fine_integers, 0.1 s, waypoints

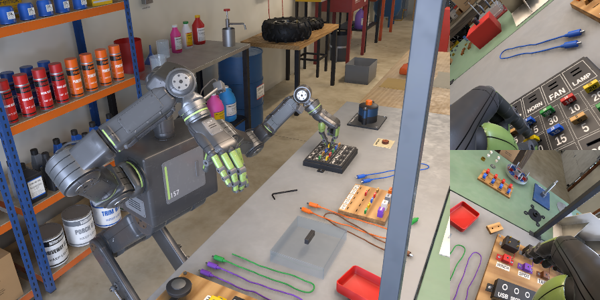R 419 -142 1185, 0 0 -100, 100 0 0, 96, tips 15 -12 123, 21 106 124, 4 106 125, -13 107 122, -28 104 102. L 210 646 910, 6 2 -100, -95 -31 -6, 0, tips 16 -39 124, 17 -54 126, 6 -45 63, -10 -43 56, -22 -42 51. Base. Camera 1055 -758 1676, -64 63 -44, 72 69 -5
41932,-14217,118481,22216,22197,-17,9600,1495,-1204,12306,2110,10564,12424,395,10632,12533,-1254,10667,12163,-2815,10435,10224,21029,64644,91019,-25002,18125,-546,0,1615,-3933,12394,1668,-5408,12563,632,-4461,6290,-980,-4312,5607,-2194,-4196,5116,0,0,0

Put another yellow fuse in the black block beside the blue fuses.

41940,-14199,118493,22225,22203,-12,9600,1492,-1200,12307,2112,10562,12425,393,10631,12533,-1256,10666,12164,-2816,10434,10224,20744,64588,90316,-25164,18248,-358,0,2115,-7133,10694,2368,-2108,10663,632,-4461,6378,-981,-4312,5687,-2187,-4115,5199,-14,-21,1
